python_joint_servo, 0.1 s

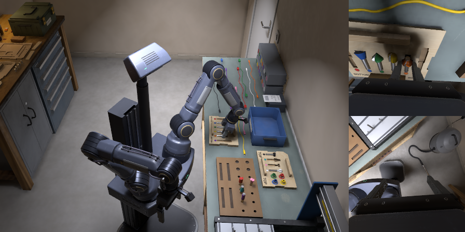R joints -27 -11 -21 97 -24 96 5, 312 -318 358, 0 0 -100, 0 -100 0, 110. L joints 54 20 0 114 -26 48 -7, 206 468 35, -25 -13 -96, 45 -89 0, 27. Torso joints 537. Base. Camera 686 -892 1426, -39 64 -66, 85 52 0
right.servo_j([-0.472, -0.195, -0.364, 1.686, -0.418, 1.672, 0.080])
right.gripper.move(0.110)
left.servo_j([0.939, 0.347, -0.008, 1.986, -0.448, 0.830, -0.128])
left.gripper.move(0.027)
torso.move(0.537)
base.move(0.000, 0.000, 0.000)

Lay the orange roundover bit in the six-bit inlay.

left.servo_j([0.939, 0.350, -0.011, 1.989, -0.450, 0.825, -0.125])
left.gripper.move(0.042)
